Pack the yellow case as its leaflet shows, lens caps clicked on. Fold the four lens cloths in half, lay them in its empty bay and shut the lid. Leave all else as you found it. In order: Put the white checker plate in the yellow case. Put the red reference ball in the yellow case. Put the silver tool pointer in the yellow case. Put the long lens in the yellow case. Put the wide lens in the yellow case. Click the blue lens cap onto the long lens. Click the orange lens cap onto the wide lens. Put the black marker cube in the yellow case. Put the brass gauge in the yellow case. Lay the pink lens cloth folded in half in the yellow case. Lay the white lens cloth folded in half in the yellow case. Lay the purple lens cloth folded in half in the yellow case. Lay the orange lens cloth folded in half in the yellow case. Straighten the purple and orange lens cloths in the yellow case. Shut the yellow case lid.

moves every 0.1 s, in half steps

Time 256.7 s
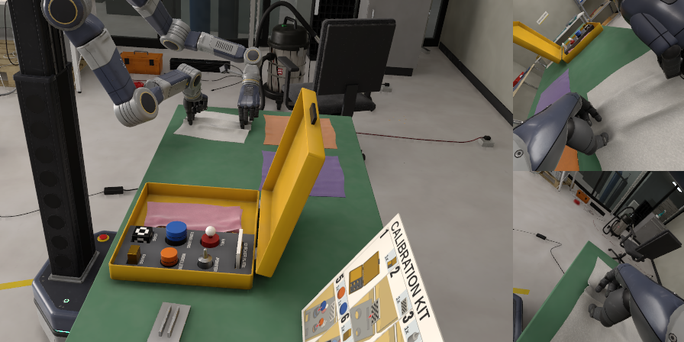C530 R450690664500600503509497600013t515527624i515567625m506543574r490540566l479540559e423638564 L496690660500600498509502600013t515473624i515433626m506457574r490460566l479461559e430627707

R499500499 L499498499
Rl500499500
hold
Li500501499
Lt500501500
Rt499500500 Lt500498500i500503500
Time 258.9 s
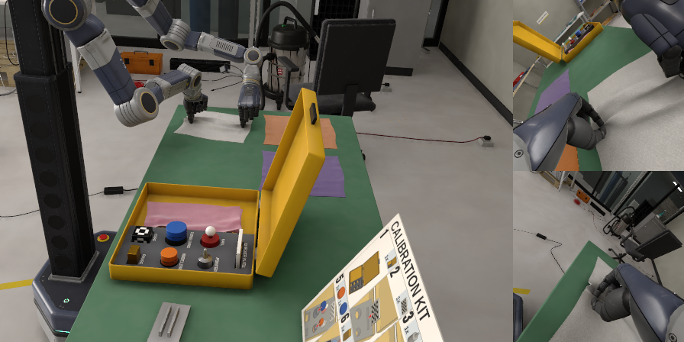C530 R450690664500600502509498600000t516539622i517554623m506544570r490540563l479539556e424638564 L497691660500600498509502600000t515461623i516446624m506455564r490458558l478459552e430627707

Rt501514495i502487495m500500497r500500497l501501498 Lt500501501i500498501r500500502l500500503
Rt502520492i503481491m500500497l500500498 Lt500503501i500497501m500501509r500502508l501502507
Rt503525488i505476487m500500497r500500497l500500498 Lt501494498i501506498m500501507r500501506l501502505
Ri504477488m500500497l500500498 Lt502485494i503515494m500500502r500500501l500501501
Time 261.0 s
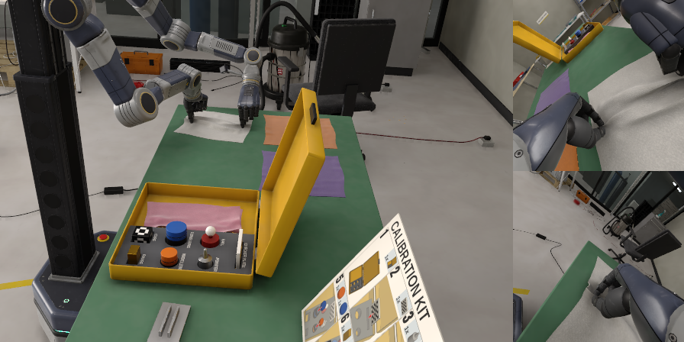C530 R450690664501600503509497600000t515543623i517556626m507545563r490543556l478542551e423638564 L497691660500600498509502600000t514460623i517447624m507455563r490457556l478458551e430627707

hold
Ri507466481
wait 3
R499502499t505529484
hold
R499500499 L499498499
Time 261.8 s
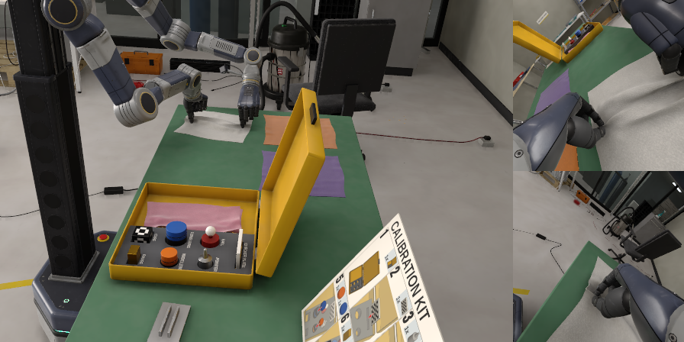C530 R450690664500600503509497600000t515543623i516555626m507545562r490543556l478542551e423638564 L497691660500600498509501600000t514460623i517447624m507455563r490457556l478458551e430627707

R499498499 L499494499
R499492499 L499490499
R497486497 L497484497
R497480497 L496480499
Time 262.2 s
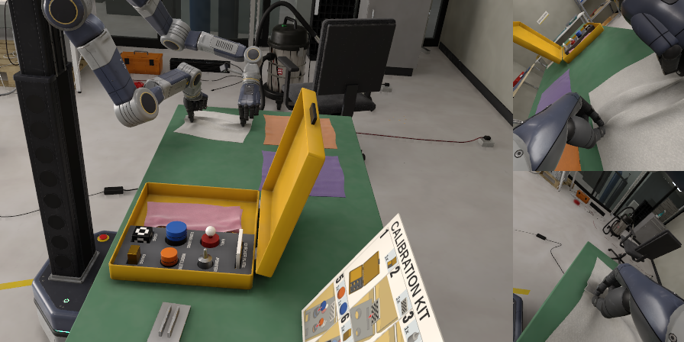C530 R450689664500600503509497600000t515543623i516555626m507545562r490543556l478542551e423638564 L497689660500600498509502600000t514460623i517447624m507455563r490457556l478458551e430627708

R497478497i507466480 L497478500
R499478499 L499476499
R499478499 L499476499
R499478499 L497478500
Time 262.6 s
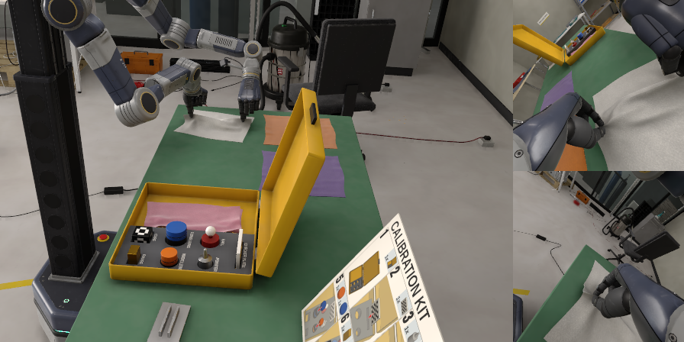C530 R449685664501600503509497600000t515543623i516555626m507545562r490543556l478542551e424637563 L497685660500600498509502600000t514460623i517447624m507455563r490457556l478458551e430626709

R500482497 L497480500
R497486497 L499486499
R497492497 L498492496
R499496499 L497494497
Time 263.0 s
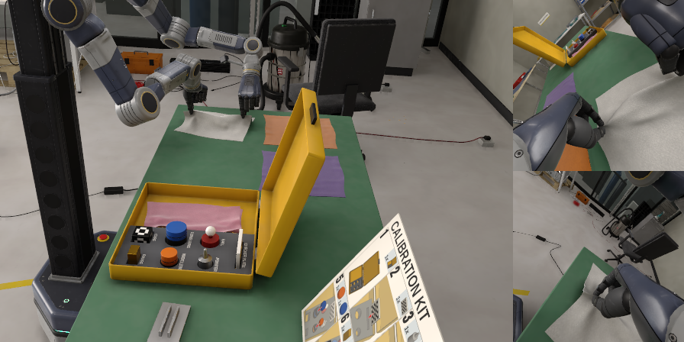C530 R450681664501600503509497600000t515543623i516555626m507545562r490543556l478542551e425637563 L497681660500600498509501600000t514460623i517447624m507455563r490457556l478458551e430625710

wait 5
R497498497
hold
hold
R499494499 L499494499
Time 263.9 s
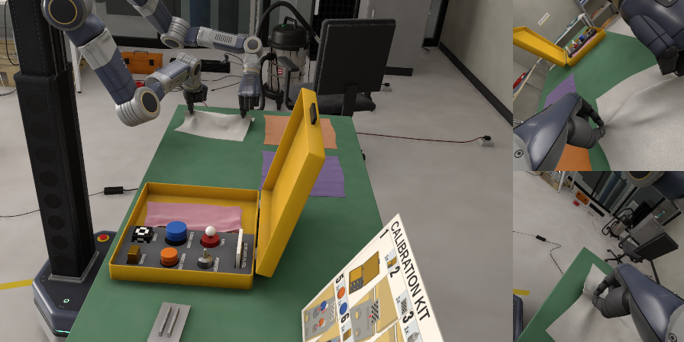C530 R450681664500600503509497600000t515543623i516555626m507545562r490543556l478542551e425637563 L496681660500600498509502600000t514460623i517447624m507455563r490457556l478458551e430625710

R499488499 L499488499
R499478499 L497478497
R499468499 L497470497
R497460497 L499464499
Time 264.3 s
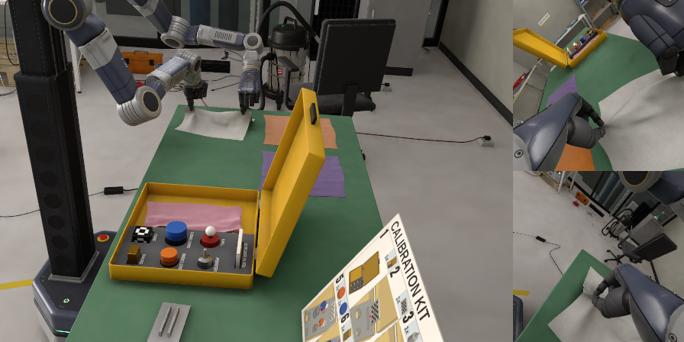C530 R450677664501600503509497600000t515543623i516555626m507545562r490543556l478542551e426636563 L496677660500600498509501600000t514460623i517447624m507455563r490457556l478458551e430624711

R497458497 L499458499e510484512
R498458493 L497456494e510482512
R498458487 L498458490
R498458482 L500460486
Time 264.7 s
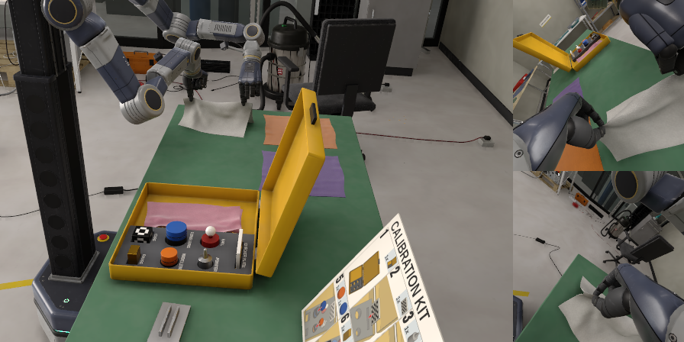C530 R450668663501600503509497600000t515543623i517555626m507545562r490543556l478542551e428635563 L497668659500600499509501600000t514460623i517447624m507455563r490457556l478458551e431621713

R498462479500498500500 L497460480499500501500
R498464476 L498462476499498501500
R496466472500496500500 L499464475500496500500
R498468468 L498466473
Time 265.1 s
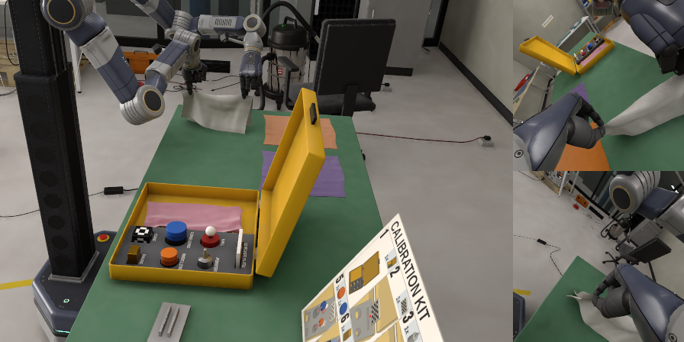C530 R449661658501600503508497600000t515543623i516555626m507545562r490543556l478542551e428635560 L497661655500600498508502600000t514460623i517447624m507455563r490457556l478458551e434620713

R499468469499498501500e507494481 L498468470500498500500
R498472473499498501500e509492484 L498472473
R498476476500498500500 L499476477499498499500
R498482482500498500500 L498482484
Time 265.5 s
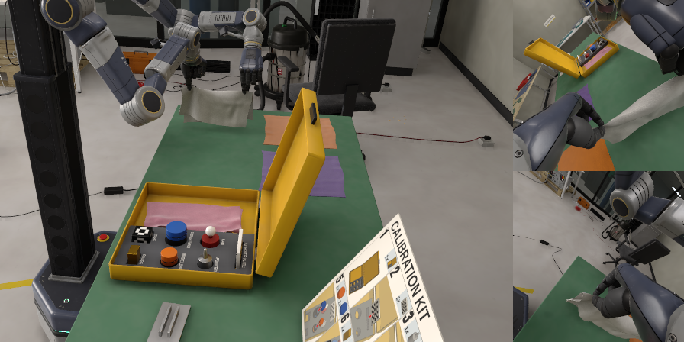C530 R449654652500600503506497600000t515543623i516555626m507545562r490543556l478542551e429634557 L497654650500600498506502600000t514460623i517447624m507455563r490457556l478458551e436618712

R497490489 L498488490
R497494494 L497494494
hold
hold
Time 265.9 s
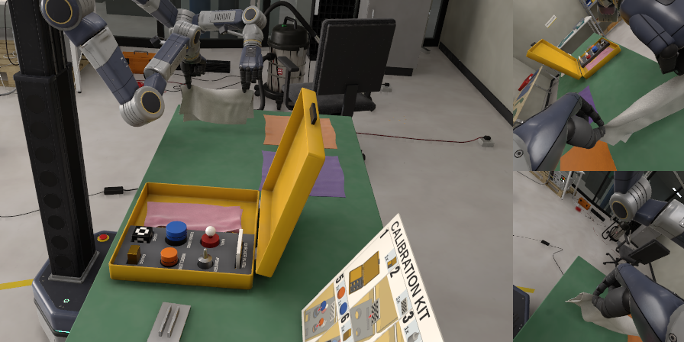C530 R449652650500600503505497600000t515543623i516555626m507545562r490543556l478542551e429634556 L497652648500600498506502600000t514460623i517447624m507455563r490457556l478458551e437618712

L499498499
hold
hold
hold
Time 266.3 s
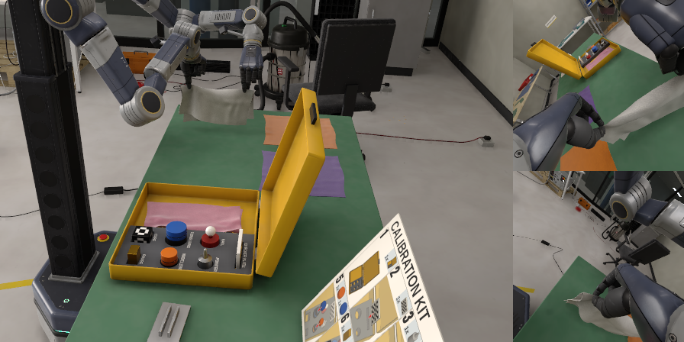C530 R449652650500600503505497600000t515543623i516555626m507545562r490543556l478542551e429634556 L497652648500600497506503600000t514460623i517447624m507455563r490457556l478458551e437618712

hold
hold
hold
B500496500
